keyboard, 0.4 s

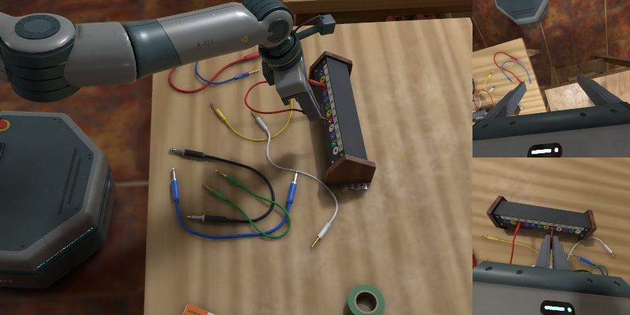R 133 861 681, 38 93 2, 5 0 -100, 7. L -46 650 1127, 0 100 0, 5 0 100, 128. Camera 1778, -1 83 56, 100 2 0

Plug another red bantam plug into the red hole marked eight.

R> d6 f4 x7
